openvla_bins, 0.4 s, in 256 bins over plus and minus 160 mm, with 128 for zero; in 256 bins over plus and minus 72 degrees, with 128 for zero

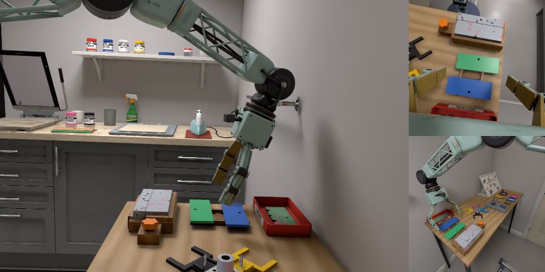R 45 160 923, -43 90 11, -6 -15 99, 176. Base. Camera 368, 4 -99 -15

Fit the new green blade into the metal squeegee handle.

120 137 130 128 128 129 255 128 128 128
